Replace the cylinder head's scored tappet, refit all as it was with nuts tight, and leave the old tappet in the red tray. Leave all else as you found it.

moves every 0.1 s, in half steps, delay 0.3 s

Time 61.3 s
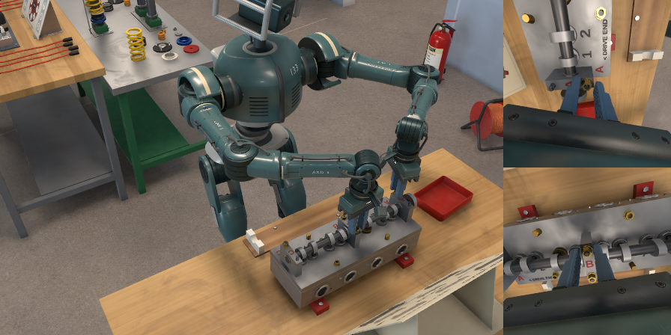C541 R564753479500600500407500464022e490700490 L598754513500600500500500600022e627703583

R500500500500606500500e499496498 L500500500500608500500e500494500
R500498500500602500500 L500500500500602500500
R500500500500564500500 L500498500500562500500
L500500500500522500500
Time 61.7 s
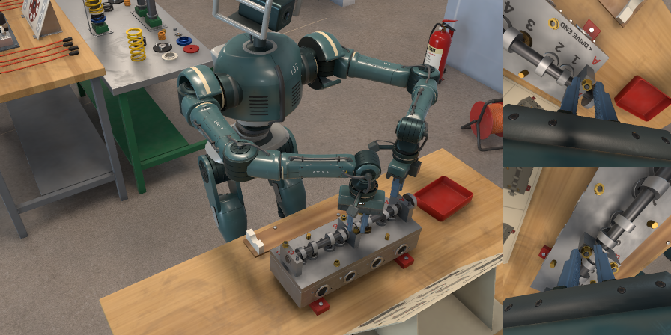C541 R564754479500600500409500542022e490700490 L599754513500600500572500569022e627702583

hold
R500500500500500500478 L500500500500500500478
hold
hold
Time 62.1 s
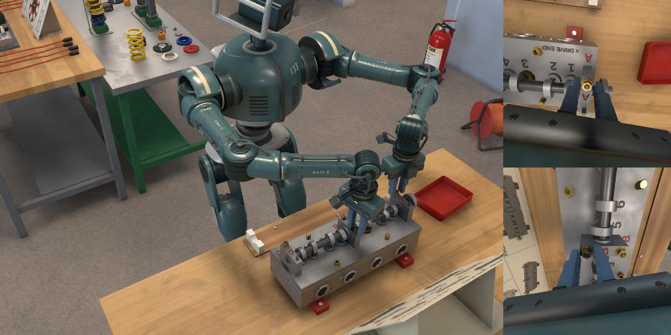C541 R564754479500600500432500573022e490701490 L598754513500600501593500537022e627702583

hold
hold
hold
R498500501500456500500 L500500500500454500500
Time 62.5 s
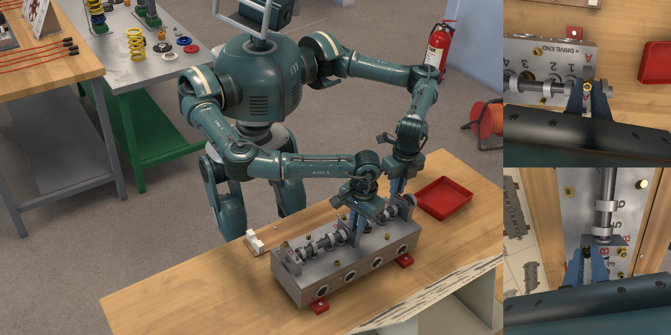C541 R564754478500600500432500573012e490701490 L598754513500600501593500537012e627702583

R498500501500410500500 L500500500500410500500
R498498501500392500500e499492498 L500500500500392500500e503496501
R498498501500392500500 L500500500500392500500
R498500501500392500500 L500500500500394500500
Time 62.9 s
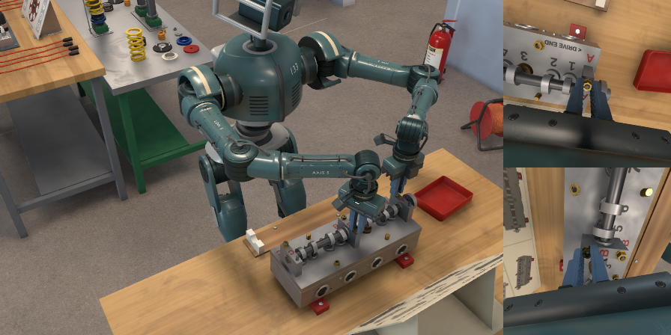C541 R564754478500600499412500548012e490701490 L598754513500600500576500565012e627703583

R498500501500392500500 L500500500500394500500
R498500501500390500500e503498501 L500500500500392500500
R498500501500390500500 L500500500502392499500
R498500501500392500500 L500500500502392499500e499496498
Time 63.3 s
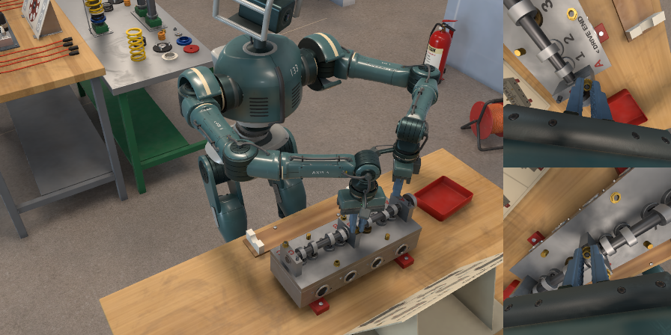C541 R564754478500600500404500471012e490701490 L598754513500600500506500600012e627703583

R498500501500392500500 L500500500502392499500
R498500501500390500500 L500500500500392500500
R498500501500392500500e500494500 L500500500500392500500e500504500
R498498501500394500500 L500500500500394500500
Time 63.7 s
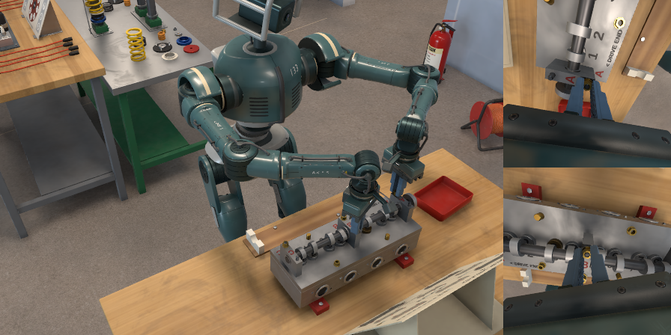C541 R564754479500600500455500411012e490701490 L598754513500600500432500573012e627703583

R498500501498390501500 L500500500500392500500e499498498
R498500501498390501500 L500500500500392500500
R498500501500390500500 L500500500500390500500
R498500501500390500500 L498500501502390499500e500500500
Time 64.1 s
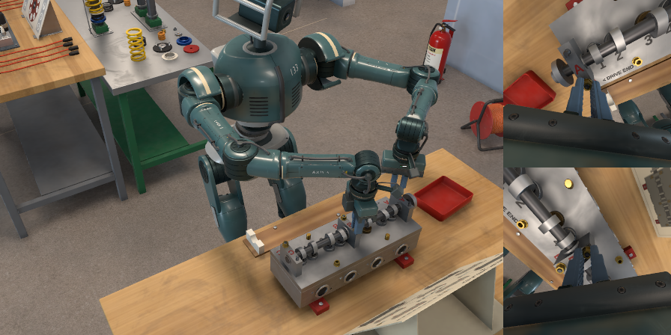C541 R564754479500600500533500406012e490700490 L598753513500600500400500503012e627703583

R498500501500392500500e500496500 L498500501502392499500e499498498
R498500501500392500500 L498500501500394500500
R498500501500392500500 L498500501500392500500
R498498501500394500500 L498500501500394500500e499498498
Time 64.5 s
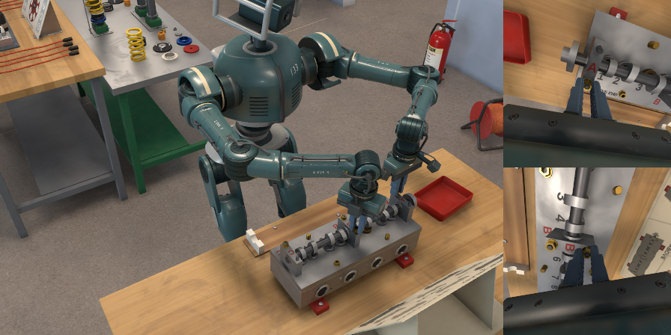C541 R564753479500600500591500459012e490700490 L599753513500600500429500429012e627703583

R498498501500392500500 L498500501500394500500
R498498501499392498500e500494500 L498500501500392500500
R500498500499394498500 L498500501500392500500
R500500500500392500500 L498500501500392500500
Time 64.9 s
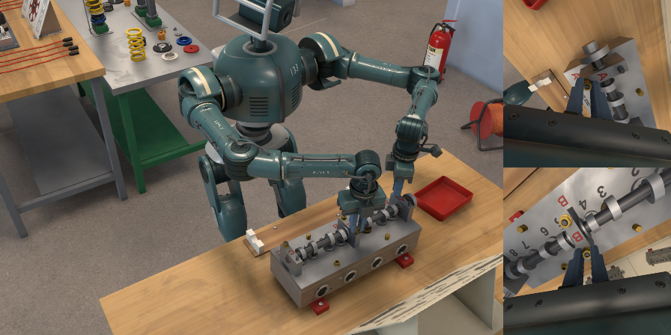C541 R564753479500600500592500538012e490700490 L599753513500600500502500400012e627703583

R500500500500400500510 L498500501500402500510e499498498
R498500501500436500500 L498500501500436500500
R498500501500478500500 L500500500500476500500
R500500500
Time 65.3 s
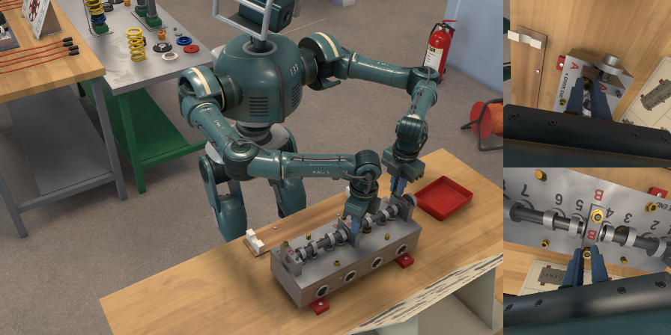C541 R564753479500600500539500592017e490700490 L598753513500600500572500431014e627704583

hold
hold
hold
R500500500500544500500 L500500500500546500500
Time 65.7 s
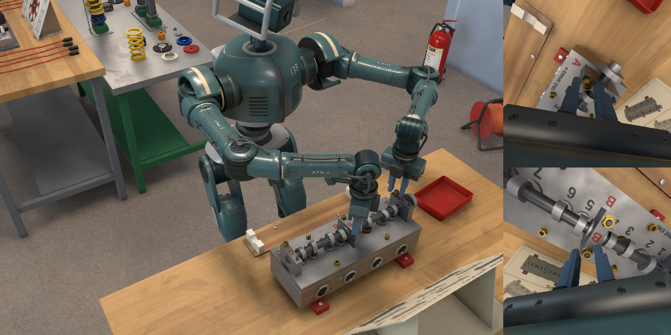C541 R564753479499600500529500596022e490700490 L598753513500600500579500439022e627704583

R500500500500590500500e498496501 L500500500500590500500
R500500500500608500500 L500500500500608500500e500498500
R500498500500606500500 L500500500500608500500
R500500500500608500500 L500500500500608500500
R500502500500608500500 L500500500500608500500e499498498
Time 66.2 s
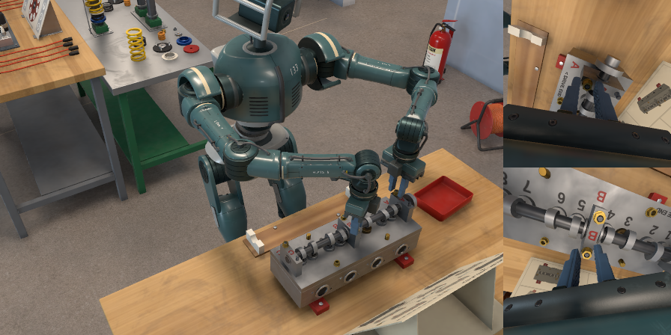C541 R564753479500600500566500575022e490700490 L598753514500600500547500412022e627704583

R500500500501608502500 L500500500500608500500
R500500500501608502500 L500500500500608500500
R500500500500608500500e503496501 L500500500501608502500e499496498
R500500500500608500500 L500500500501608502500
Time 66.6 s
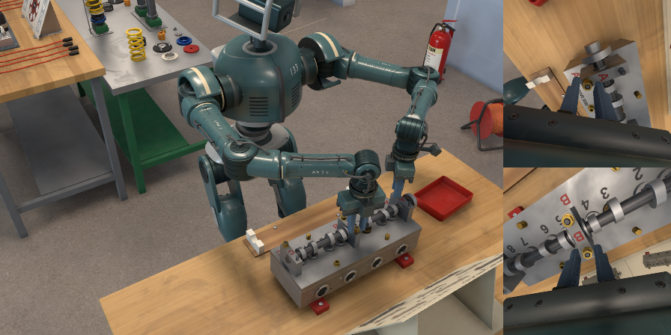C541 R564753479500600500599500514022e490700490 L598753513500600500478500402022e627704583

R500498500500608500500 L500500500500608500500
R500500500500608500500 L500500500500608500500e500498500
R500500500500608500500 L500500500500608500500
R500500500500608500500e500498500 L500500500498608501500
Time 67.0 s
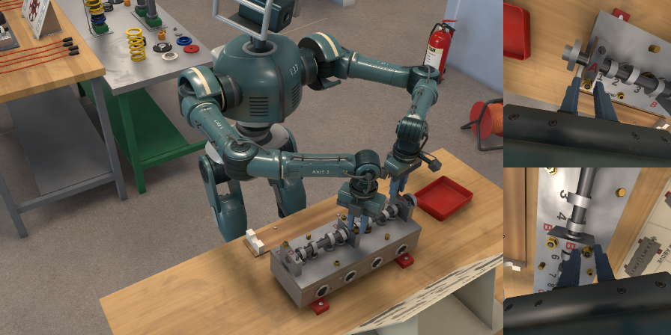C541 R564753479500600500573500431022e490700490 L598753514500600500410500457022e627703583

R500500500501608502500 L500500500498608501500
R500500500501608502500 L500500500500608500500
R500502500500608500500e498496501 L500500500500608500500e499496498
R500500500500608500500 L500500500500608500500
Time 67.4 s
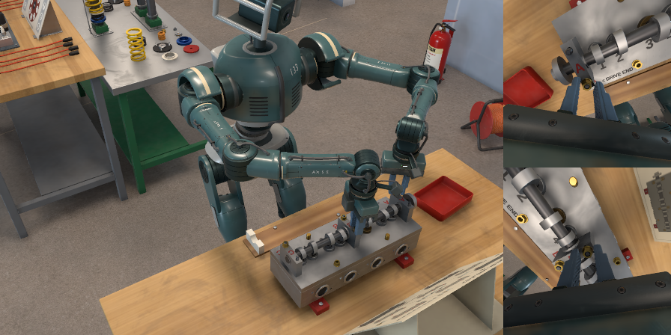C541 R564753479500600500501500400022e490700490 L598753514500600500406500535022e627703583

R500498500500610500500 L500500500500608500500
R500502500500610500500 L500500500500608500500
R500500500500606500500e499498498 L500500500498606501500e503492501
R500500500500608500500 L500500500498608501500
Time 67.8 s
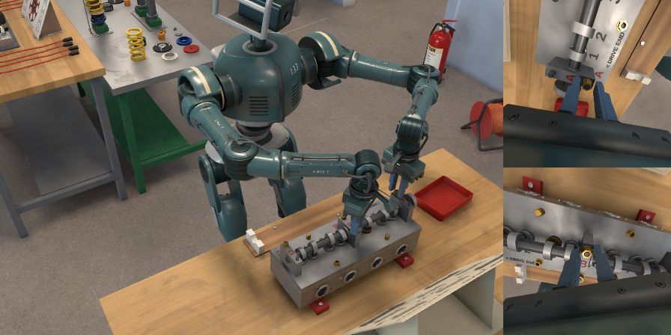C541 R564753479500600500428500431022e490700490 L598753514500600500461500592022e627703583

R500498500500606500500 L500498500499608498500
R500500500500606500500 L500500500500608500500
R500500500500608500500e498498501 L500502500500608500500
R500500500500602500500 L500500500500600500500
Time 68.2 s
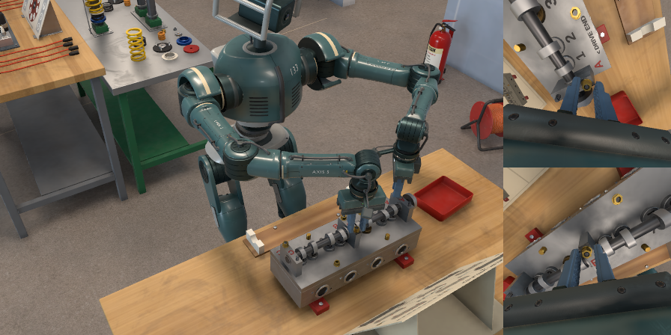C541 R564753479500600500400500504022e490700490 L599753514500600500539500592022e627702583

R500500500500562500500 L500500500500562500500
L500500500500524500500
hold
R500500500500500500478 L500500500498500501478
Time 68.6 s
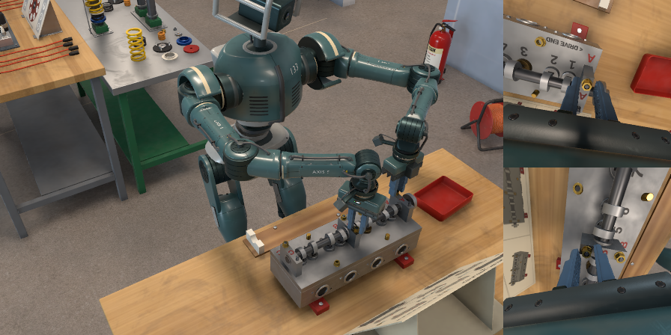C541 R564753479500600500429500570022e490700490 L598753514500600501591500541022e627702583

hold
L500500500
hold
hold
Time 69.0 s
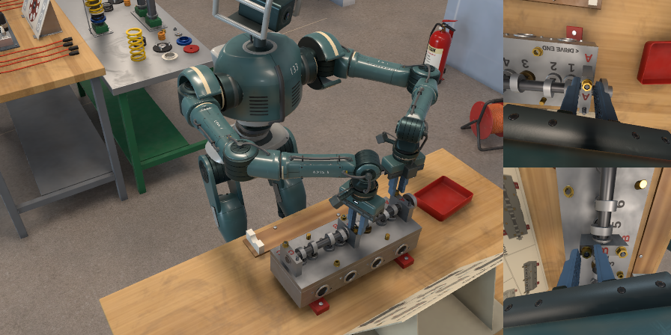C541 R564753479500600500432500573015e490701490 L598753514500600500593500537022e627703583

hold
hold
hold
R498500501500456500500 L500500500502454499500
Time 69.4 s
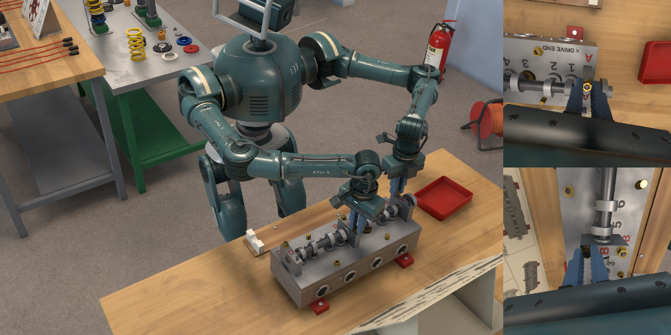C541 R564753479500600500432500573012e490700490 L598753513500600500593500537012e627703583

R498500501500410500500e499496498 L500500500502410499500e499496496
R498500501500394500500 L500500500500394500500
R498500501500390500500 L500500500500392500500
R498500501500390500500 L500500500500392500500
R498500501500392500500e499494498 L500500500500392500500e503496501
